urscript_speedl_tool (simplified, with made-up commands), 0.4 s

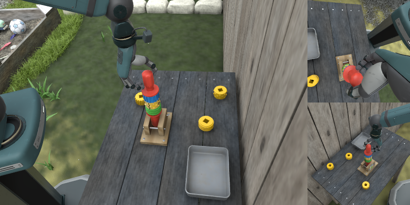R -82 489 577, 54 80 27, -71 60 -36, 50, tips 15 14 124, 21 79 126, 4 79 125. Camera 1533, -9 72 69, 99 12 0

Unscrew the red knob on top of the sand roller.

speedl(in_tool([0.001, 0.001, 0.002, 0.00, 0.00, 0.00]), a=5)
rq_move(141)
set_thumb([0.000, 0.002, 0.000])
set_index([0.000, -0.006, 0.000])
set_middle([0.000, -0.035, -0.001])
